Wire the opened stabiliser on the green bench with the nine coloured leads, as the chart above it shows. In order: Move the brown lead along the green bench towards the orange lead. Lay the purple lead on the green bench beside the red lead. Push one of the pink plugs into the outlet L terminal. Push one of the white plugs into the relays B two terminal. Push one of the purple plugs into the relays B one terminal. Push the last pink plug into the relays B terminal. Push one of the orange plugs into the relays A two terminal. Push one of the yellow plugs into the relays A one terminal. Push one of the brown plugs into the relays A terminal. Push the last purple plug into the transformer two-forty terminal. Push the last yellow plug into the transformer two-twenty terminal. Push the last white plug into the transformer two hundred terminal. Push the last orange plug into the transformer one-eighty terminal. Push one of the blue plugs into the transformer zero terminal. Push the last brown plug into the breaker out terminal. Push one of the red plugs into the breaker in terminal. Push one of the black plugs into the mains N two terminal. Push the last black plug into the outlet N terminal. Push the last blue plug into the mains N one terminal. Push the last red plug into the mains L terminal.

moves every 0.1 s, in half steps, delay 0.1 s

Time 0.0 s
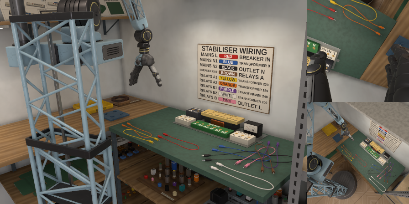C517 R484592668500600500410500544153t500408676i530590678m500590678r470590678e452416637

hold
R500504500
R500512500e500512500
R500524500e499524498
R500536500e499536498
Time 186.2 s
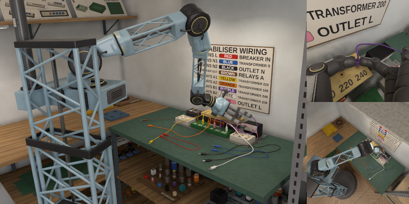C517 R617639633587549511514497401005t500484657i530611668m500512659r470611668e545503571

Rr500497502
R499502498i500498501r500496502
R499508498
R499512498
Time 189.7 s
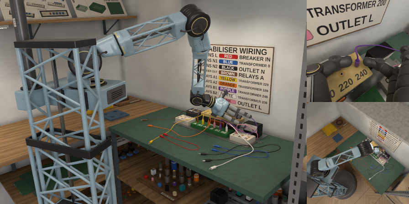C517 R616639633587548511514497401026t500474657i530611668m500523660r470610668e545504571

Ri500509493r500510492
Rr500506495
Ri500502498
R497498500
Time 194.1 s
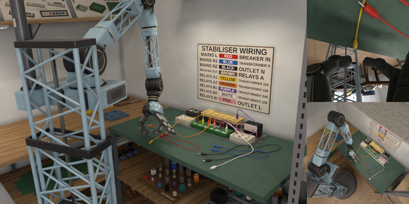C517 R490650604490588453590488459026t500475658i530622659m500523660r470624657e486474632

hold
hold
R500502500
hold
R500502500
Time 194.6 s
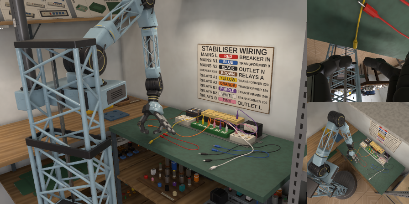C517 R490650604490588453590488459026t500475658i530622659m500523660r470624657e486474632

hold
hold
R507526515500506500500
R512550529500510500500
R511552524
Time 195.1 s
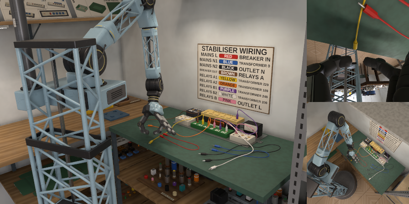C517 R490652605489588454590488458026t500475658i530622659m500523660r470624657e487476633

R505536509
R498522501
R500514500
R499508496
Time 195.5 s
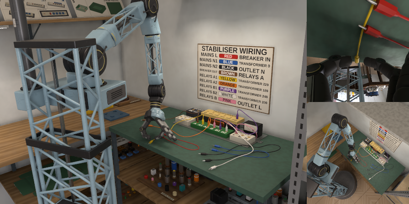C517 R492661608488588454589488455026t500475658i530622659m500523660r470624657e490485636

R495504491
R494502489
R495502491
R498500494
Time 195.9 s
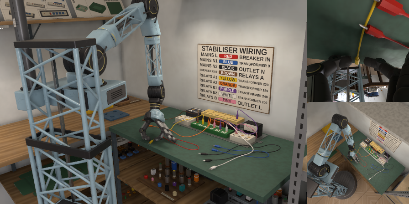C517 R491662606488588454589488455026t500475658i530622659m500523660r470624657e490486637

R498500497
hold
hold
hold
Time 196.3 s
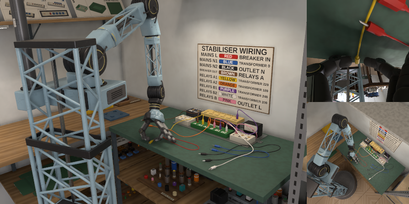C517 R491662606488588454589489455025t500475658i530622659m500523660r470624657e490486637

Rt500503500i500502498m500497500
Rt500505500m500495500
hold
Rt500504500i500503497m500495500
Rt500503500m500495500
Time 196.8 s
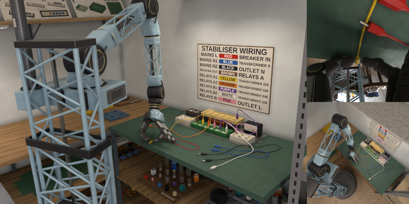C517 R491662606488588454589488455016t500479658i530621660m500518660r470624657e490486637

Rt500503500m500495500
Rt500503500m500495500
Rt500504500m500495500
Rt500504500m500495500
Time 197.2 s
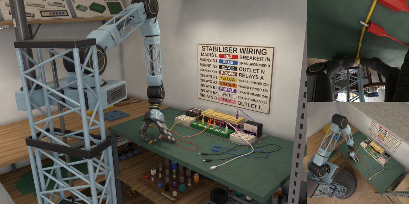C517 R491662606488588454589488455008t500482658i530621661m500513660r470624657e490486637

Rt500504499m500495500
Rt500502498m500496498
Rt500507495i500501499m500487492r500495504
Rt500513491i500497502m500479485r500493506
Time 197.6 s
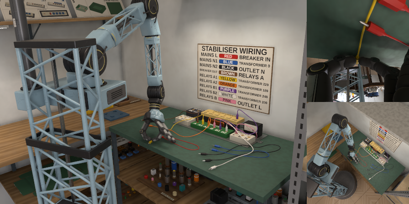C517 R491662606488588454589488455004t500484658i530621661m500511661r470624657e490486637

Rt500515490i500494505m500476483r500493506
R499498498t500515491i500492506m500477485r500492506
R499492498t500516490i500493505m500476484r500492506
R499478498t500517489i500493505m500475483r500492506
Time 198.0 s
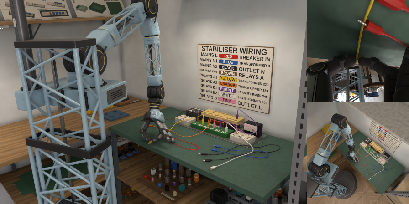C517 R491662606488588454589488455004t500484659i530615665m500511660r470615665e489486637

R500464500i500493505r500492505e505466476
R500452500t500516490i500493504m500476484r500492505e501454472
R502448499t500512493m500481489r500492505e494450472
R500458500t500509495i500496502m500486493r500492505e493462480
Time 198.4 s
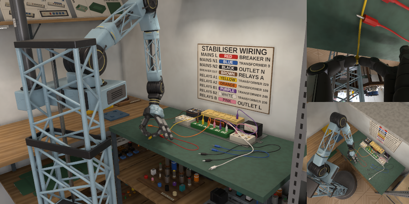C517 R491654606488588454589488455004t500484659i530606671m500511661r470605671e489479633

R500480500i500494503m500487493r500494503e497482490
Ri500494503m500487492r500498501e500498497
R500500500
Ri500496502r500499500
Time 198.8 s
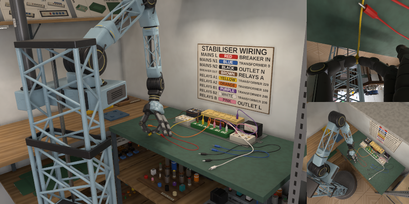C517 R491650606488588454589488455004t500484659i530599675m500511661r470600675e488474631

hold
hold
Ri500498500r500497501
hold
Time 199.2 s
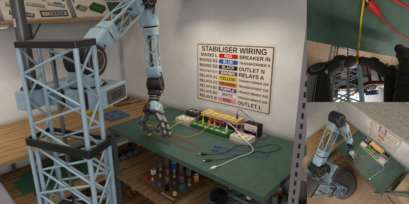C517 R491650606488588454589488455004t500484659i530597676m500511661r470598675e488474631

R503498500
R516476505500504500500
R536448510500512500500
R569432518502528499500
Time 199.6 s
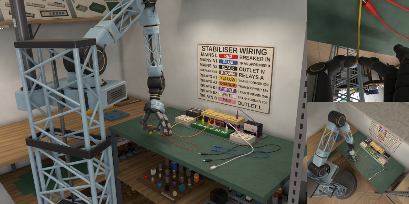C517 R493646606487588454588488453004t500484659i530595676m500511661r470595676e488472629

R597432524504544499500t500510493i500499501m500485490
R613440529515550493500t500512492m500482488
R612448528527548486500t500514491m500480486
R595458523535540483500t500515490m500478484
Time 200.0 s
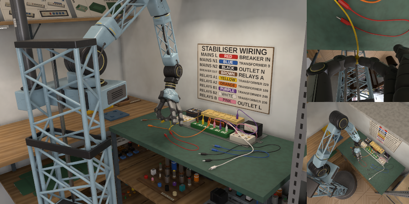C517 R512633612478592466570490429004t500484659i530595676m500511661r470595676e496462614

R579470518538530484500t500516489m500476482
R569478515538524484500t500517489m500475482
R564482514538524484500e533470404
R564482514539526482500r500499500e532478407
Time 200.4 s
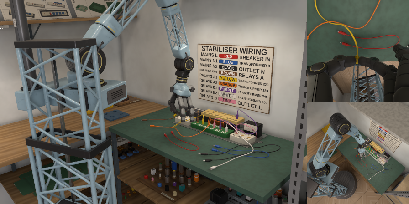C517 R529627617485599495552504415003t500484659i530594677m500511661r470595676e503453594

R560484512535526483500e529484417
R551486511528524484500e525490428
R544490511523520485500e528498431
R543492510522520483500e533504422
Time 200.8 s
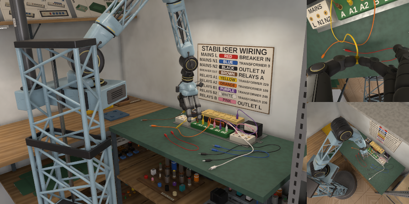C517 R541624620497598518538518409003t500484659i530594677m500511661r470594676e509449579

R555492513523526477500
R569490518522534470500
R578488523519538465500
R584490527510538460500
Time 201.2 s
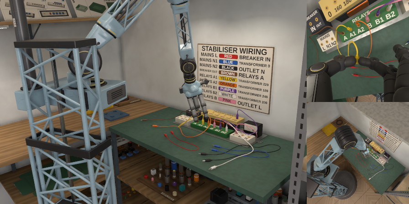C517 R554621624518593531523526406003t500484659i530594677m500510661r470594676e516451564

R583492529501534456500
R580496532493528455500e504528575
R580498529485522454500e507538588
R585504528477516450500e515556595
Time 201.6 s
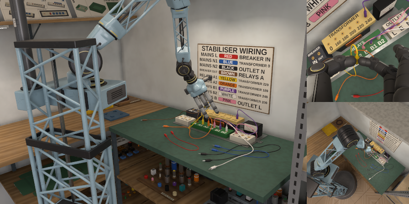C517 R572619630551583524510522403003t500484659i530594677m500510661r470594676e519455568

R590512532475510444500e521576603
R593520529475506441500e526598609
R592528531483504445500e532610594
R589542527491502456500
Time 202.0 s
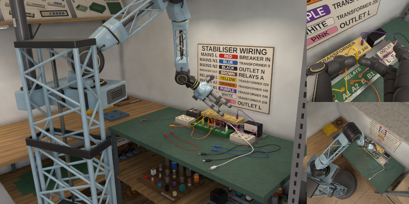C517 R592621635579561508508502400003t500484660i530594677m500510661r470594676e522469588

R576552520498502471500
R555556513t500518488m500474482
R529542508
R510522503
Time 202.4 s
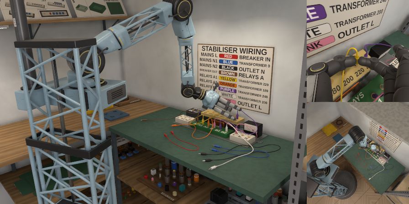C517 R606631639588547506507500400003t500484660i530594677m500510661r470594676e529489598

hold
Rt500516490i500499500m500478486r500499501
Rt500512493i500496501m500483490r500496502
R500504500502500499500t500510494i500497501m500486492r500497501
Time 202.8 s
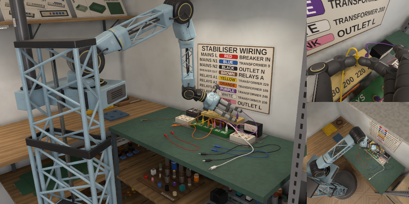C517 R607633640588547506507500400003t500484660i530593677m500510661r470594676e530492598

R500506503505500494500i500500501r500499500
R500510503505500494500i500502499r500502499
R500512503
R500512500502500499500
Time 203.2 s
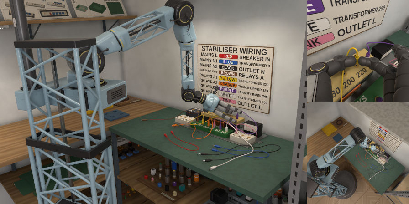C517 R607634640589544507507502400003t500484660i530593677m500510661r470592677e531494599

R499514498
R499516498
R500516500
R500514500t500511493i500501500m500485491r500501500
